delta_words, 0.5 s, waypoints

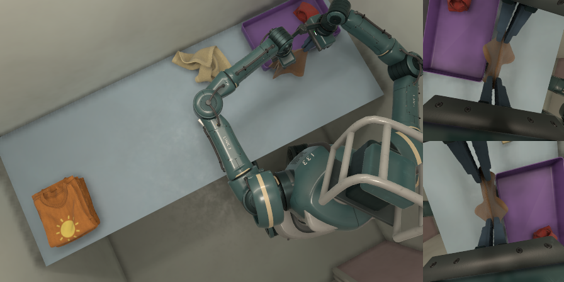R 358 1091 499, -18 98 -10, -45 1 89, 5. L 271 1090 455, 27 95 12, 45 -2 -89, 7. Base. Camera 2061, 0 99 13, 100 0 0

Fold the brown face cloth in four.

R left 18 down 59 away 63 tipaway 7 tipleft 4 L left 17 down 60 away 64 tipaway 7 tipleft 4 close 1 B500500500
